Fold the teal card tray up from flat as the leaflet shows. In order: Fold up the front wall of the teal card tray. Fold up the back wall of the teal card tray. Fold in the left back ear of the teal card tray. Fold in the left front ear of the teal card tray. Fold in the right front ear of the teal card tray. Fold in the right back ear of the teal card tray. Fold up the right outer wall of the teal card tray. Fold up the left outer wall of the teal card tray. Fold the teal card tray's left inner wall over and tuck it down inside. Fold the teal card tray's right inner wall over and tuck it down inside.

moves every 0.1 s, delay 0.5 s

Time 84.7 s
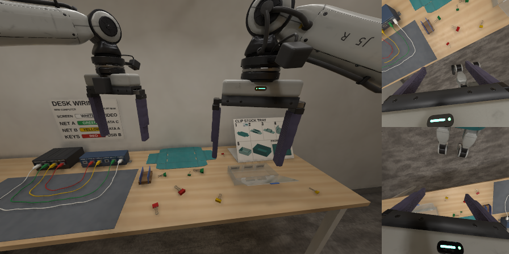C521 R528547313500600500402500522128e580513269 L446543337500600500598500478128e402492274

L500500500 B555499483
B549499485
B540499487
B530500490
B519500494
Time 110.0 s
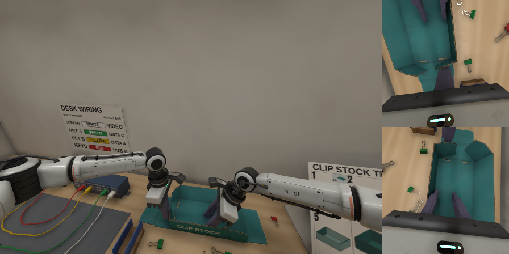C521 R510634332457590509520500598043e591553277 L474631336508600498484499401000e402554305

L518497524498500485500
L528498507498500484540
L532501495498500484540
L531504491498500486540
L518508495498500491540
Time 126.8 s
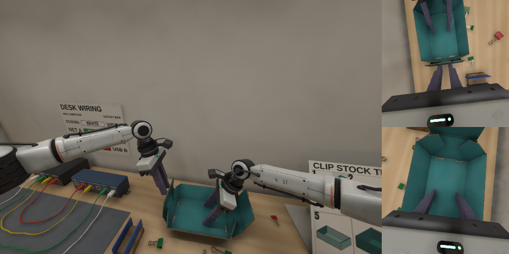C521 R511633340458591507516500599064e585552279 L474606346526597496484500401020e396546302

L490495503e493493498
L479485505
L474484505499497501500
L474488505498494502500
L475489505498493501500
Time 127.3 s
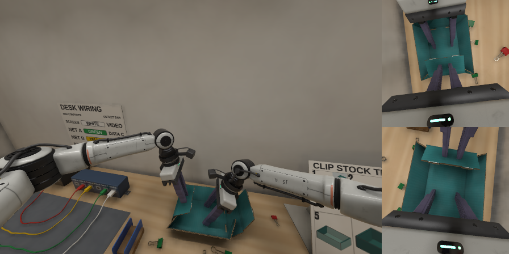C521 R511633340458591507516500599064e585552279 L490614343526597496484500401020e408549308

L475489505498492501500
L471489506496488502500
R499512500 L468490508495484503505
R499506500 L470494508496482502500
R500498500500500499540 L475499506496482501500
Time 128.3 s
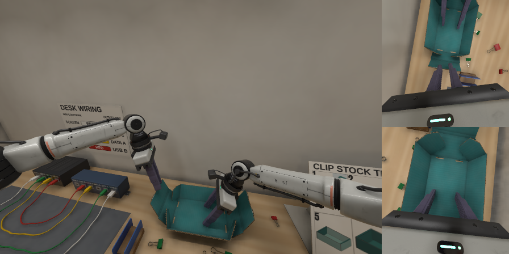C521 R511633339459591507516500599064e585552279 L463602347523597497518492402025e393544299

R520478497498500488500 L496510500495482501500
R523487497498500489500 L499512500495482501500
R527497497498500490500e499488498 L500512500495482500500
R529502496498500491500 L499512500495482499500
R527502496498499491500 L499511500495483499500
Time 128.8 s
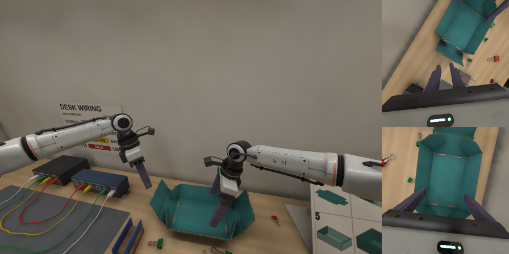C521 R518619338478597504516500599123e582540280 L452603349525597496551483415028e387543295

R516502497 L500511500495483500500
R505500499500500498500 L500512501495482500500
L500512500495482500500
L499511500495482500500
L499511500495483500500
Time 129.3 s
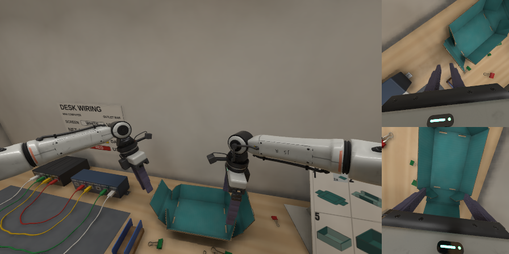C521 R533615336497600500516500599123e581532279 L451609349526596495576476440028e386546294

L499510500496485500500
L500507500498490499500e499500500
L500503500499496500500e499497499
L500500500500499500500
R500501500
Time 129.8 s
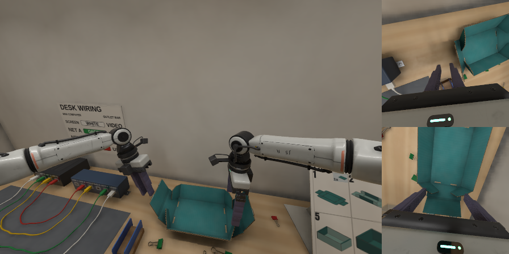C521 R535615335500600500516500599123e581531279 L451615349528596495592472472028e386548294

hold
hold
hold
hold
L500499500
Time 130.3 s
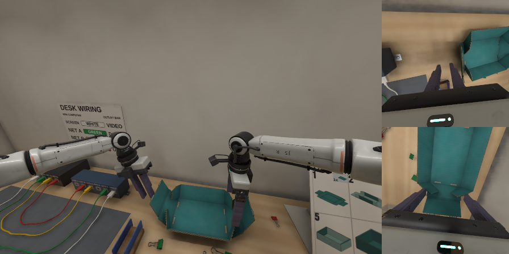C521 R535615335500600500516500599123e581532279 L451618349529596495594471485028e385548293

R500500499 L500499499
L500499499
R500499500
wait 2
R500506500500500500504 L507502499500500499500
R501511500 L513503498500500498500
R501512500 L515504498499501498500
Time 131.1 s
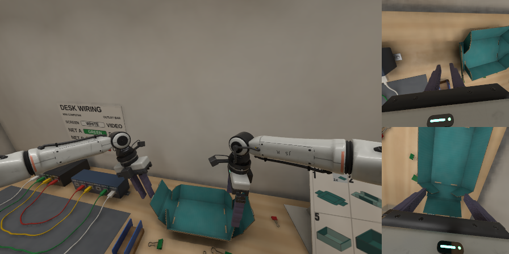C521 R535615335500600500516500599123e581532279 L451618349529596495594471485028e385548293

R500509500 L516503498499501498500
L524497497
R499508499 L531490496
L533490495
R498508499500500501460 L531495495e514496510
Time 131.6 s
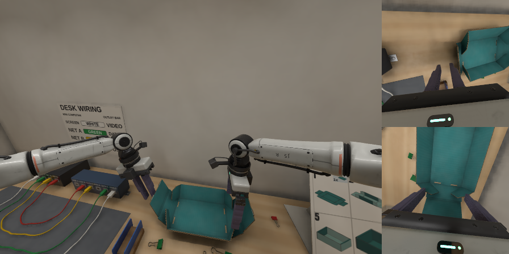C521 R535618335500600500516500599127e581533279 L455619348531595495594469484028e386549294

R494509499500500501460 L528501496e514498509
R490510500500500500460 L524504497e513500509
R489514500 L514504498e507500504
R492517499500500500460 L505502500500500499500
R496517498499500501460
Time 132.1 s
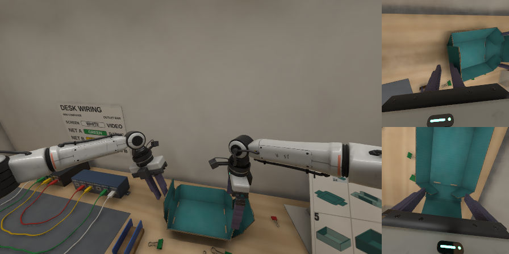C521 R536618336500600500516500599127e581533279 L470616346532595494593468484028e392549299

R498515498499500501460
hold
L502500500
hold
hold
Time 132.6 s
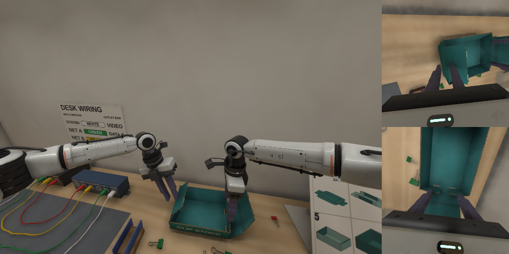C521 R532619336501600501516499599070e579534280 L478616345532595495593468484027e397548302

L506506500
L509511499
L508511499500500499500
L506509500
L507512499500500504500
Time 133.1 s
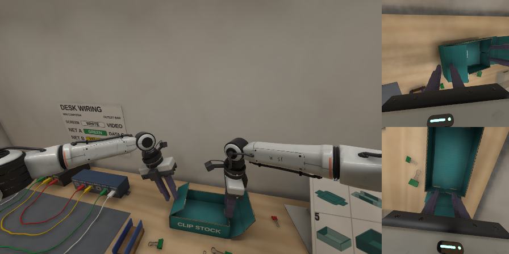C521 R532621336500600501516499599042e579535280 L478616345532595495593468484027e397548302

L508517499501500510500
L506524499502500514500
L504533499502500517500
L502534499502500517500
L499524500502500515489
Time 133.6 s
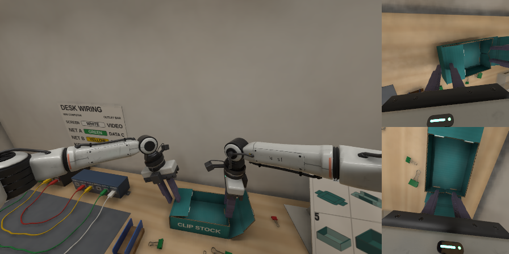C521 R532621336500600501516499599041e579535281 L480619345532595495593468484027e398549303

L498516501501500509500
L496505502501500504490
L494500502
L493500502500500500490
R500507500 L494501502500500501490
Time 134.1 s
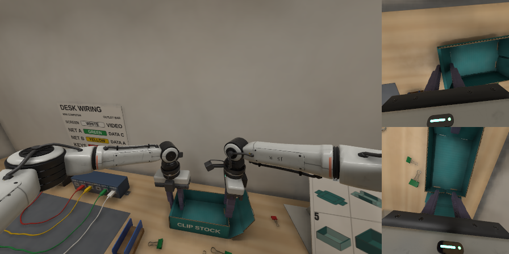C521 R532621336500600500516500599041e579535280 L482630344506600499598494484029e412549309

L495500502500500502490
L496500502500500502490
L497501502500500502491
L498501502501500502492
L499501501501500502493
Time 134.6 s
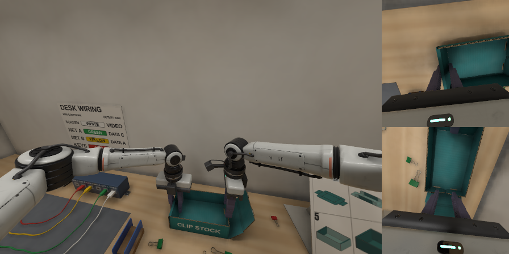C521 R532621336500600500516500599041e579535280 L481632344502600500599498483022e415549309

L501501501500500501495
L501501501500501500495
Le503496500
L501501501500500500500
hold
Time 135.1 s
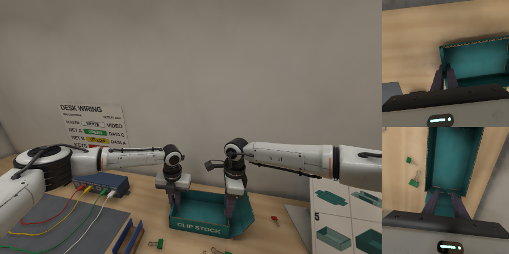C521 R532621336500600500516500599041e579535280 L480632345501600500599499484009e414549309

hold
L502506501500500500506
L502511500
L501515500
L501519500
hold
L501513500499500499506
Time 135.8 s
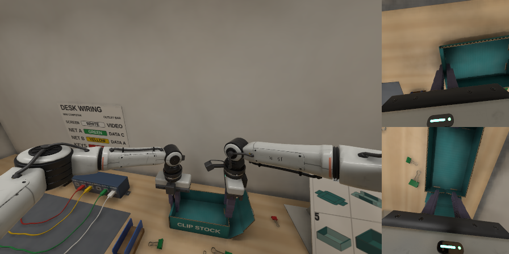C521 R532621336500600500516500599041e579535280 L479632345500600500599500483009e415549310

hold
L500509499499500500500
hold
hold
L500508499499500500517
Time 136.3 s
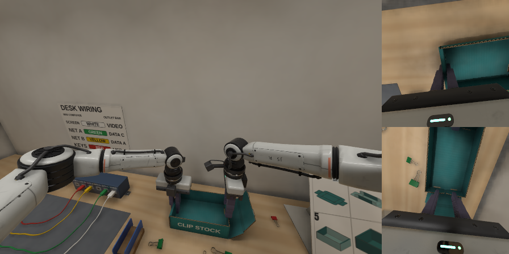C521 R532621336500600500516500599041e579535281 L480634345500600501599500483009e415550310

hold
hold
hold
R501505500 L503497498
R501501500e501501500 L503478499e499487500
R501494500499505500491e499495499 L501461501e497478499
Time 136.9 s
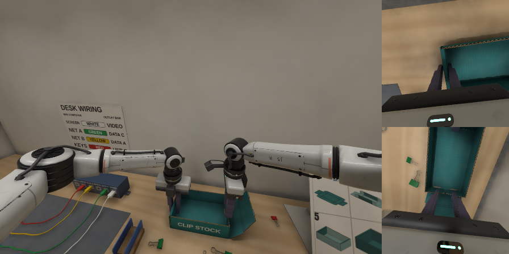C521 R532621336500600500516500599041e579535281 L479635345500600501599500483025e415550310

R499486500500512500500 L499454500
R501481500500517500487 L504465499
R507480498500519501500 L513484498
R514481498500519502500 L515500497500500500497
R518482497500518503500 L508508499500500500490
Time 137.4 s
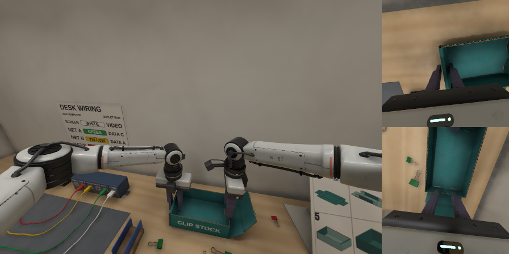C521 R532620335500600500517500599041e579534280 L480628344500600500599500483026e415548309

R519483496500518503500 L501513500500500500490
R521485496499518503500 L500516500500500500505
R521490497499518504500 L500514500500500500509
R521496497498518504500 L500509500
R521499497498518504500
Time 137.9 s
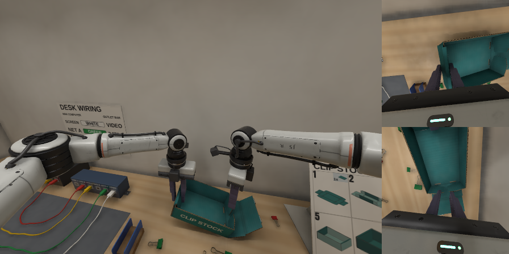C521 R536610335498600500548501587028e582528277 L484617344500600500599500483026e417541309

R520500496498518504500
R520500496499518504500 L500498500500500500497
R521499497499518504500 L500495500
R519501497498518504500 L500494500
R516504497498518504500
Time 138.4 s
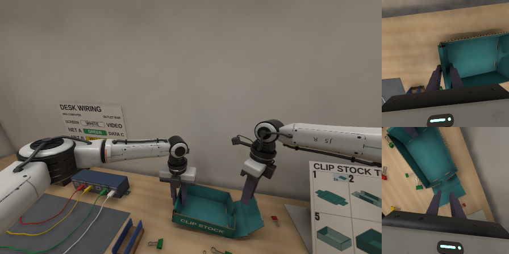C521 R547604333491600501576506565028e593525271 L484623344500600500599500483027e418545310

R511509498497518504500e509502493
R505515499496518505500e505504497
R501519500497518505500 L500501500500500500504
R500520500497517505500
R500519500497517505500
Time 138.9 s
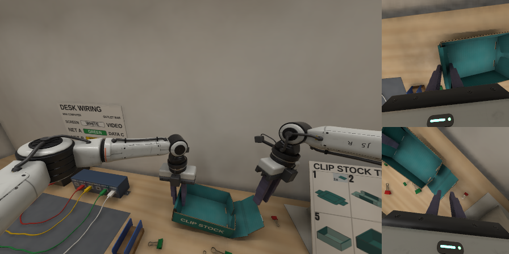C521 R558604331483599502593515535028e603526264 L484621344500600500599500483025e418544310

R499519500497516505500
R499514501498512504500 L500500500500500500496
R500507500499507502500
R500502500
hold
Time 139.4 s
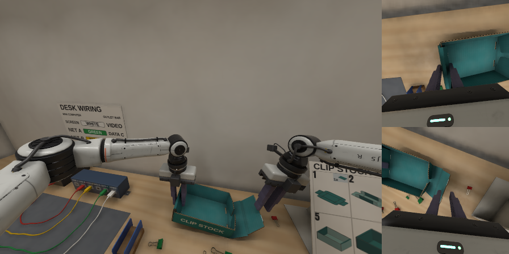C521 R560613331475597503597525500028e606530262 L484622344500600500599500483029e418544310

hold
hold
hold
R499498500 L498500500
R498495500 L497500501500500500503
